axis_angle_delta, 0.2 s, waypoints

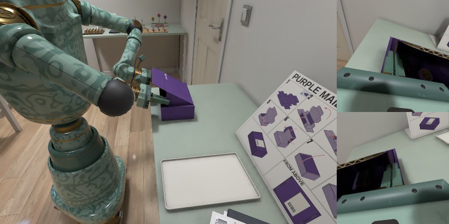R 482 -86 95, 95 -4 -31, -6 -100 -5, 2. L 486 102 96, 95 0 -31, 2 -100 6, 2. Base. Camera 432 -745 505, 7 81 -58, 100 -9 -1

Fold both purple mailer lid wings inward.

right position: 0.1 0.0 0.0; rotation: -0.89 -0.07 -0.46 0.4; gripper: 0.0
left position: 0.0 -0.1 -0.1; rotation: 0.52 0.58 -0.63 0.7; gripper: 1.2
base: 0.0 0.0 0.0
